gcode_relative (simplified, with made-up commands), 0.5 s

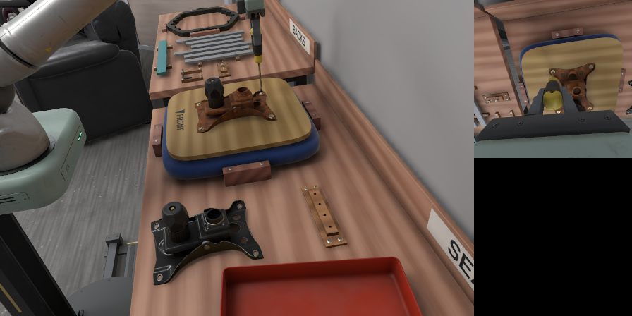R 648 310 259, 0 0 -100, -5 -100 0, 31. Base. Camera 492 -770 624, 4 81 -58, 99 -13 -11

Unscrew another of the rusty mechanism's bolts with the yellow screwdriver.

G91 G1 X0.6 Y-0.8 Z0.2 A-0.1 B0.0 C26.3 S21.4
